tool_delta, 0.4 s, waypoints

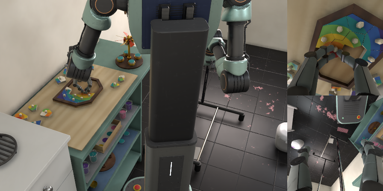R 324 987 1355, 0 100 0, -99 0 -10, 126, tips 0 -75 146, 12 74 147, -12 74 147. L -310 1109 1407, 5 100 -3, -100 5 0, 4, tips 0 12 145, 12 -11 147, -12 -7 146. Base. Camera 1955, 1 63 78, 100 -1 0

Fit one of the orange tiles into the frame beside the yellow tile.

L500500501500500500507t500504500i500496500m500496500 B500500500
